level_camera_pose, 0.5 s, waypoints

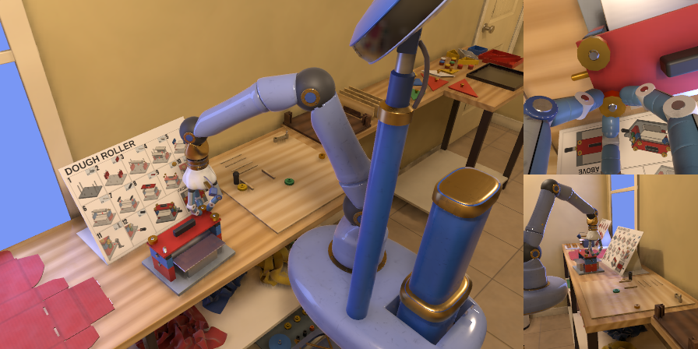R -176 780 937, 0 100 0, -100 0 -1, 18, tips 0 -16 145, 17 9 146, -14 8 145. Base. Camera 909, 0 58 82, 100 1 0
R456695484500600500400500499018t500500500i500500500m500500500 B500500500

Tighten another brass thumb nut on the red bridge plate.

R456695484499600500441500581004t500515492i476490486m520489487
